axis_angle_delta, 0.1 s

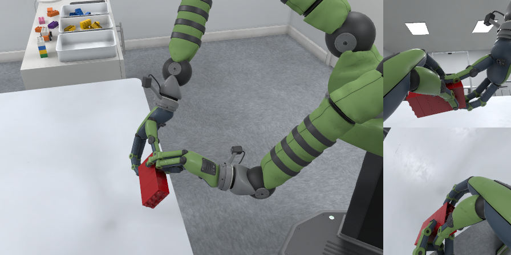R 517 -558 155, 71 53 -47, 10 -73 -68, 71, tips 14 -4 145, 23 82 144, 6 83 144. L 519 -540 155, 23 -90 -37, -51 21 -83, 21, tips 16 -15 146, 15 -66 145, 6 -35 80. Camera 1078 -101 759, -70 -43 -57, -52 86 -1

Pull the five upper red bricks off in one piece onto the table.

right position: 0.0 0.0 0.0; rotation: 0.28 -0.95 0.17 0.1; gripper: 5.6; thumb: 0.1 1.8 0.3; index: -0.2 -1.9 -0.3; middle: 0.0 -0.8 -0.1
left position: 0.0 0.0 -0.1; rotation: 0.90 0.42 -0.10 0.1; gripper: 0.5; thumb: -0.1 -0.6 0.1; index: 0.1 0.7 -0.3; middle: 0.1 0.1 -0.1
